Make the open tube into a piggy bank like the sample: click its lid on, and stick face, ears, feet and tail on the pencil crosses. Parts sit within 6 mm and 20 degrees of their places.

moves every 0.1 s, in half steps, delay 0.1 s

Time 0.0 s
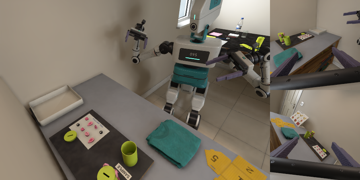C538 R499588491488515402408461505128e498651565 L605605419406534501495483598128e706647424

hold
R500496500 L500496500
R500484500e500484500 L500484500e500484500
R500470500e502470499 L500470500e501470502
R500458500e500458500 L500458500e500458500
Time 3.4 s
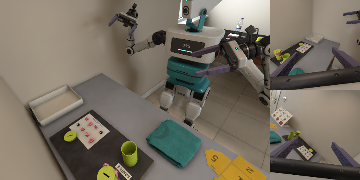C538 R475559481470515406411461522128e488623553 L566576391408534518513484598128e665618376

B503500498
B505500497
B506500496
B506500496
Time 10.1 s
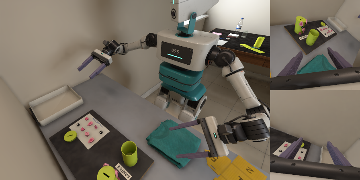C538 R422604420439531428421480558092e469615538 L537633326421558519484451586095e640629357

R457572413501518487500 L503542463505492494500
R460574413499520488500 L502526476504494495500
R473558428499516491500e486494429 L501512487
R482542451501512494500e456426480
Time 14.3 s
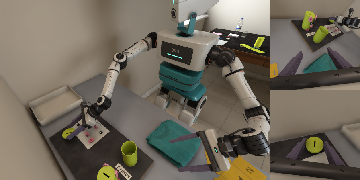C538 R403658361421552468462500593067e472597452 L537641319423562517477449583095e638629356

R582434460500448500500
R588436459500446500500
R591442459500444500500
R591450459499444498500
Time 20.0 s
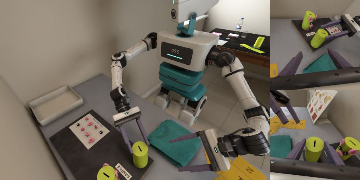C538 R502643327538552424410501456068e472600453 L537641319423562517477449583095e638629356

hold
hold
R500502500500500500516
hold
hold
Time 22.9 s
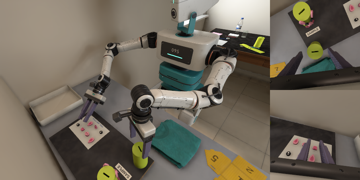C538 R416656379453554430417501556032e454599498 L500638327493600495453501588095e572595355

R449526529500520500500
R468518518500512500500
R486508508501506502500
hold
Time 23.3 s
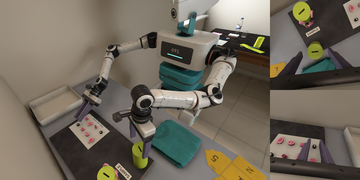C538 R406661385444554437425501566032e455603499 L500638327493600495453501588095e572595355

hold
R496510495 L499512498502500496500
R491520491 L499526498505500494500
R489528488 L496542498506502491500
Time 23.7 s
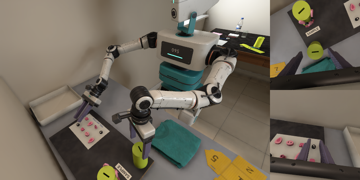C538 R406662385444554437426500567032e455603498 L500640327495600496453501588095e571594355

R489530488500502500500 L496556498506502491500
R494528492 L497562500
R498522497 L499562498500500497500
R500510500 L500560497
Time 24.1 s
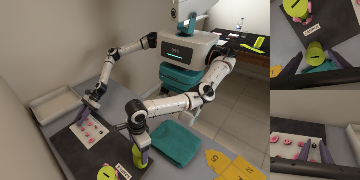C538 R404669383443554438426500567032e457607494 L500652327500600500454500589095e567595359

L500556500
L500544500
R500500500500500500481 L499528498501500502470
L500514500
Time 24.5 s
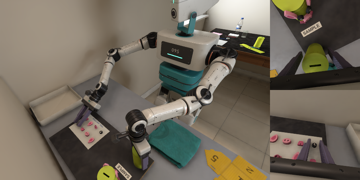C538 R404669383443554438426500567032e457608494 L500663327501600500454500589095e566600361

hold
R498500501
hold
hold
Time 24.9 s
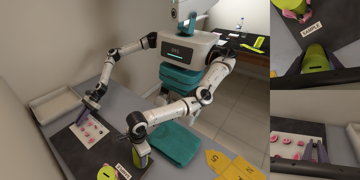C538 R404670383443554438426500567017e457608494 L500664327500600500454500589069e567601361

R500496500 L500496500
R500484500e496486501 L500486500500500500496
R503470498e494478505 L500470500
R514450495498496501500e491470511 L498450501
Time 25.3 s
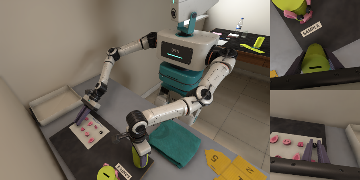C538 R404667383443554438426500567017e457607494 L500662327500600500454500589069e567600360

R529432489498490501500 L500436507503496500500
R555420480497480500500 L500440524515486507500
R577416474497472500500 L500454544527474513500
R588414469497470500500 L500470559537466518500e532536479
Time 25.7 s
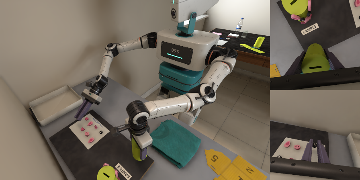C538 R413652380450553431419501559017e455599498 L500649330496600507447492585069e568596359

R591414466497468500500 L500480569546462516500
R593414468497468500500e496448508 L503482569551460513500
R593412468496468501500e498446501 L503478569553460511500e552540480
R597414470496468501500 L505476568555462507500e558536481
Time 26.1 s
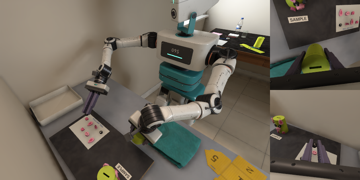C538 R433632372468551420408502538017e453589501 L500644345479591537429460557069e576605355

R601420472497466500500 L507476564558464505500e557540486
R607428477497462500500 L507474561560466504500e553548494
R616436480494460499500 L509474557562470500500e543554506
R623448486494460499500 L511474553562474497500e536558516
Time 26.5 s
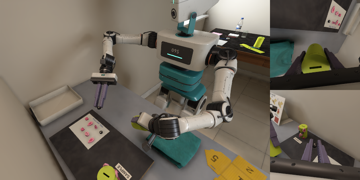C538 R456615366490548413401502512017e454579500 L502638359462567563420442514069e588615351

R626458490496458501500 L513474549563476494500
R631470497496456501500 L516476543561480493500
R634478502494456499500 L518480536557486494500
R632486506494456499500 L517484527548490495500
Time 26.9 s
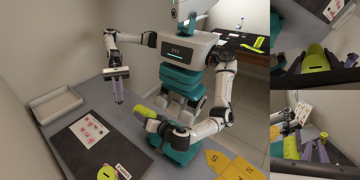C538 R484607365518545412402501481017e454574497 L505633369452535580418449474069e596628355

R628490507494458499500 L516486518538494495500
R611496507496464501500 L511490512526496496500
R585504505496472501500 L506496508516498498500
R550514501497484500500 L504498505509500499500
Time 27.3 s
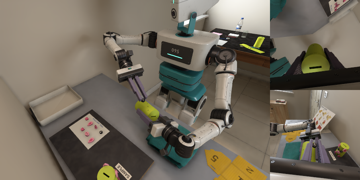C538 R510605365542542420412500453017e454578491 L508630373449516585418461458069e601635359

R519522499500494500500
R504516499500498500500
hold
hold
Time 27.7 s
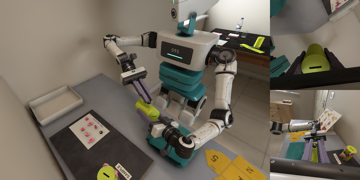C538 R514608365546541422414500449017e455581488 L509630373449514585418463457069e602636360

hold
R494510499504500495509
R492520499507498490500
R492526499507498490500
R496524501506498491500
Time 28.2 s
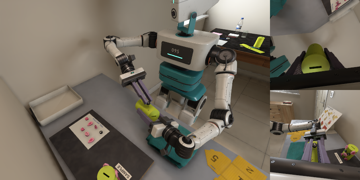C538 R513611365549542423414504448017e455584488 L509630373449514585418463457069e602636360

R498520501504500495509 L500500500
R500518500502500499509
hold
R502506499500500500509
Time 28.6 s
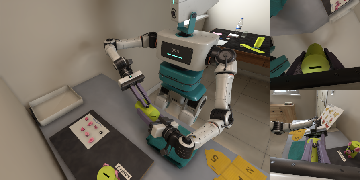C538 R513615365551542425415509448017e455588487 L509630373449514585418463457069e602636360

hold
R500506500501500502509
R500506500501500502510
R500504500501500502505
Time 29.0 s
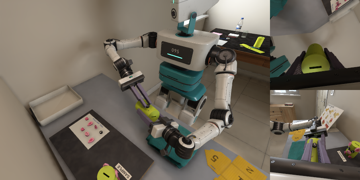C538 R513615365551541424415509448017e455588487 L509630373449514585418463457069e602636360

R500498500500500500500
R500500500
hold
hold
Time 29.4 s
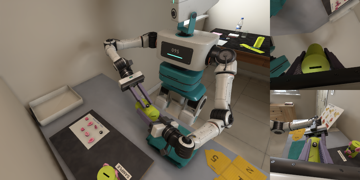C538 R513616365551542425415509448027e455588487 L508630373449514585418462457069e601636360

R500498500
R498486504
R491474509500502500500
R474464511503508500500
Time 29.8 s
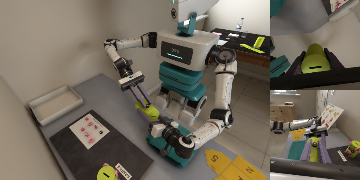C538 R513615365551542425415509448022e455588488 L508630373449514585418463457069e601636360

R457462509503516500500e497452527
R434484493504532502500e500436524
R415510478508546504500e505434511
R408522475508548504500 L500500500502498496500
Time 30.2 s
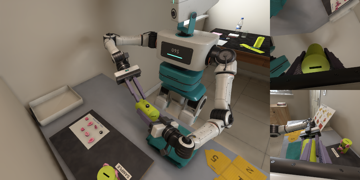C538 R503609366539544419409509461022e454578493 L508630373449514585418463457069e601636360

R409528477507548503510 L500500500506498491500
R407540483508550501500 L501502502512498482500
R406552489508552501500 L501502502516496474500
R408568499508552504500 L503502500521494465500
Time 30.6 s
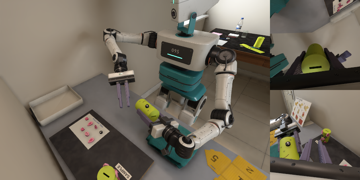C538 R483615362507550414400509496032e455573491 L509630373449514585416471454069e602636360

R413582509506550505500e499554478 L503500500526494457500
R420594516505548504500e500558480 L503500500527492456500
R428602523505544504500e503558480 L503500500527492456500
R432600525505542504500 L504500502525494462500
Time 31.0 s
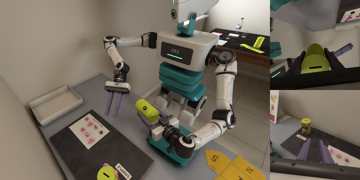C538 R466630363478554419405506529032e455585487 L509630373449514585414501449069e604636358

R434596525507540503500 L502500503518496470500e501498502
R445584523506532501500 L501500502514496478500
R454566518504526502500 L500498500508498487500
R468548513502520503500 L500500500504500495500
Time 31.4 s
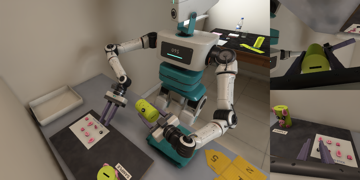C538 R450654369452557433419502559032e456597482 L510630374449514585422534447069e605635358

R481530508501512502500 L500500500502500499500
R491514504503506500500
hold
R500500500500500500500 L502500499
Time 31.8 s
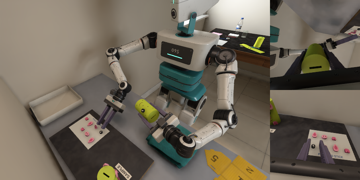C538 R445661371445557439426500567032e458601480 L510630374449514585423537448069e605635358

hold
L500500500
R502500499
R498508494
